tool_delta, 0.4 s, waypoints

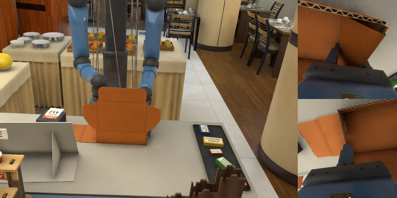R -209 784 1304, 0 100 -6, 100 0 2, 0. L 27 844 1306, 4 98 -18, 100 -4 2, 47. Base. Camera 1643, 3 44 90, 100 -6 0

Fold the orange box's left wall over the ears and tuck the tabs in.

R503496507500502500501 L499513502494501501453 B500500500
